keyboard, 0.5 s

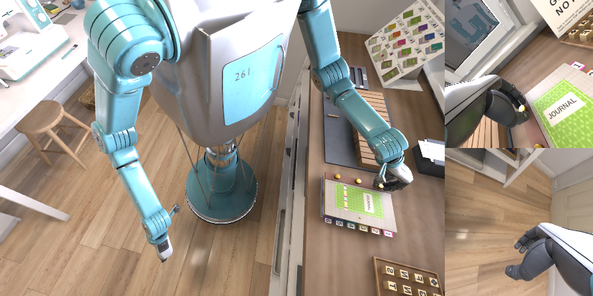R -240 845 122, -49 84 24, 40 46 -79, 40, tips 15 19 125, 21 74 125, 4 75 126. L 539 654 276, -1 100 0, -98 -1 21, 16, tips 16 -32 124, 24 -63 125, 7 -64 125. Base. Camera 1464, 0 84 55, 100 0 0

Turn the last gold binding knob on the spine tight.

L> a1 r1 q39 x8 thumb 0 -4 0 index 0 4 0 middle 0 4 0
